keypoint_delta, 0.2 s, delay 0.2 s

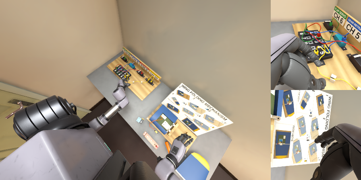R 317 668 -120, 86 51 -3, 14 -17 97, 96, tips 15 -12 123, 26 105 124, 5 106 125, -16 106 122, -40 102 103. L -68 749 361, 55 75 36, 64 -11 -76, 14, tips 15 -26 124, 22 -66 125, 5 -44 74, -11 -40 65, -27 -38 59. Base. Head 46 69. Camera 873, 0 93 36, 100 0 0

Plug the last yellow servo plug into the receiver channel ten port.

done
